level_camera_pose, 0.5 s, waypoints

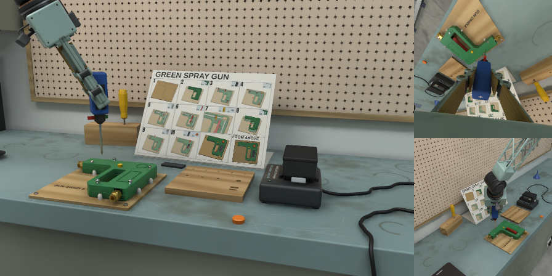R -283 132 975, 44 87 21, -44 1 90, 41. Camera 349, 0 24 97, 100 -1 0
R429533494544587521456501590041

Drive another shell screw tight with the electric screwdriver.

R437534496546586521458500591031
